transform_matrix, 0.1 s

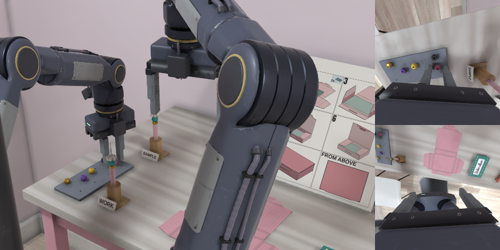R 367 -87 305, 0 0 -100, 0 -100 0, 110. L 605 204 31, 0 0 -100, 85 -53 0, 27. Base. Camera -455 -413 717, 83 33 -44, 36 -93 -1
right matrix: 1.000 0.000 -0.002 0.367 0.000 -1.000 0.000 -0.087 -0.002 0.000 -1.000 0.305; gripper: 0.110
left matrix: 0.527 0.850 0.001 0.605 0.850 -0.527 0.000 0.204 0.000 0.000 -1.000 0.031; gripper: 0.027
base: 0.000 0.000 0.000

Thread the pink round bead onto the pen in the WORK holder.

right matrix: 1.000 0.000 -0.001 0.367 0.000 -1.000 0.000 -0.087 -0.001 0.000 -1.000 0.305
left matrix: 0.527 0.850 0.000 0.605 0.850 -0.527 0.000 0.204 0.000 0.000 -1.000 0.022
